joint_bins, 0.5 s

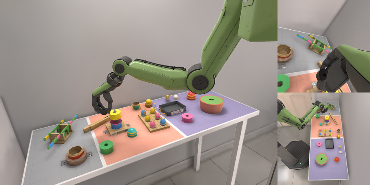R joints 18 0 86 -67 0, 589 -156 140, 0 0 -100, 100 0 0, 28, tips 15 25 124, 21 68 125, 4 69 125, -13 63 121. Torso joints 825. Base. Camera 236 452 498, 27 -88 -38, -96 -27 -6

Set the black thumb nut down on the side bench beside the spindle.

133 122 60 190 119 33 129 131 127 128 126 127 129 126 128 128 128 128 128 128 128 128
